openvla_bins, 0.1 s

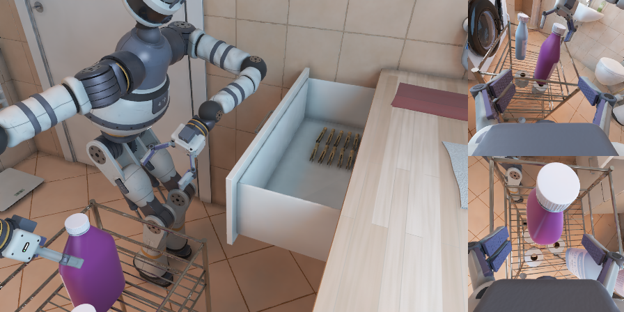R -373 213 804, 37 43 82, 87 14 -47, 120. L -189 47 980, -53 75 -40, -85 -49 20, 110. Camera 739, 0 -82 -58

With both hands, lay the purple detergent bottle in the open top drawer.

129 131 128 133 125 130 255 116 137 124 114 129 125 234
